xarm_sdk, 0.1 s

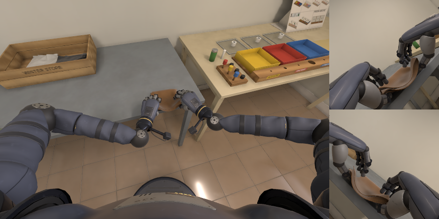R 540 -66 30, 56 44 -70, 55 43 71, 23, tips 15 27 124, 21 64 125, 4 65 125, -13 64 122, -27 65 109. L 516 33 30, 69 -16 -71, -69 16 -71, 22, tips 15 -28 124, 21 -64 125, 4 -67 125, -13 -64 122, -28 -66 109. Base. Head 0 55. Camera 122 0 553, 57 0 -82, 0 -100 0
right.set_servo_cartesian([540.2, -66.4, 29.6, 134.8, -0.1, 128.2])
right.set_gripper_position(204)
right.move_thumb(15.4, 26.7, 124.5)
right.move_index(20.7, 64.5, 125.2)
right.move_middle(3.7, 65.0, 125.1)
right.move_ring(-12.6, 63.7, 121.5)
right.move_little(-27.2, 65.3, 109.2)
left.set_servo_cartesian([516.4, 33.5, 30.2, -134.8, -0.1, -102.9])
left.set_gripper_position(196)
left.move_thumb(15.5, -28.5, 124.0)
left.move_index(20.7, -63.9, 125.4)
left.move_middle(4.3, -67.3, 125.0)
left.move_ring(-13.0, -63.7, 121.9)
left.move_little(-27.7, -65.8, 109.2)
base.move(0.0, 0.0, 0.0)
head.move(0.1, 55.0)

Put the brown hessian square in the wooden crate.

right.set_servo_cartesian([539.0, -67.3, 27.7, 134.8, -0.1, 128.2])
right.set_gripper_position(128)
right.move_thumb(15.4, 31.7, 124.4)
right.move_index(20.7, 60.5, 125.2)
right.move_middle(3.7, 60.1, 125.1)
right.move_ring(-12.6, 59.3, 121.6)
right.move_little(-27.6, 61.5, 109.2)
left.set_servo_cartesian([514.4, 34.5, 27.9, -134.9, -0.1, -102.9])
left.set_gripper_position(137)
left.move_thumb(15.0, -31.4, 124.0)
left.move_index(20.7, -59.0, 125.3)
left.move_middle(4.3, -63.4, 125.0)
left.move_ring(-13.0, -59.3, 121.9)
left.move_little(-27.7, -61.6, 109.2)
head.move(0.1, 55.1)
